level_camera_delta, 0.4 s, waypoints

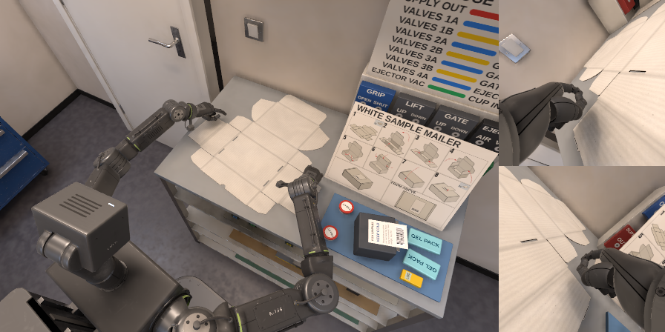R 161 987 568, 8 99 15, 43 -17 88, 0, tips 28 65 80, 24 92 102, 4 33 54, -8 32 49, -18 31 46. L -199 994 884, 24 96 17, -79 30 -53, 0, tips 28 -66 79, 24 -93 102, 4 -34 53, -9 -32 49, -19 -32 46. Base. Camera 1838, -4 84 55, 100 5 0

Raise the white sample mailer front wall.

R500537499t500500501i500500500m500500501r500500500l500500500 L499536500500500501500i499500501m500500500r500501500l500500500 B500500500
